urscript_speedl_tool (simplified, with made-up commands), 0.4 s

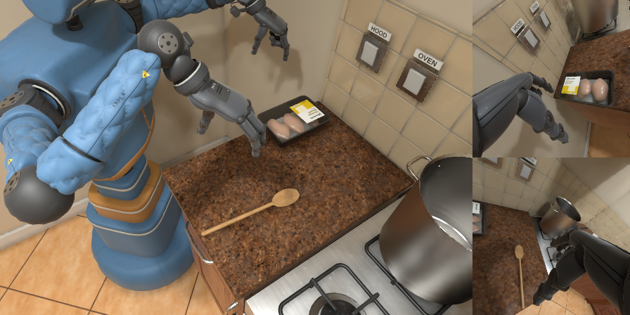R -11 464 448, 0 100 0, 97 0 -23, 96, tips 17 -13 122, 29 106 124, 6 107 125, -18 107 121. L 113 560 897, 0 100 0, -97 0 23, 60, tips 17 7 124, 28 -94 125, 6 -44 75, -13 -40 67. Camera 774, 0 77 64, 100 0 0

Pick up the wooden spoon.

right: speedl(in_tool([-0.146, -0.077, 0.000, 0.00, 0.00, 0.00]), a=5)
right: rq_move(0)
right: set_thumb([0.000, 0.000, 0.000])
right: set_index([0.000, 0.000, 0.000])
right: set_middle([0.000, 0.000, 0.000])
right: set_ring([0.000, 0.000, 0.000])
left: speedl(in_tool([0.182, -0.018, 0.058, 0.03, 0.03, 0.19]), a=5)
left: rq_move(170)
left: set_thumb([0.001, -0.037, -0.036])
left: set_index([-0.004, 0.034, -0.037])
left: set_middle([0.000, 0.000, 0.000])
left: set_ring([0.000, 0.000, 0.000])
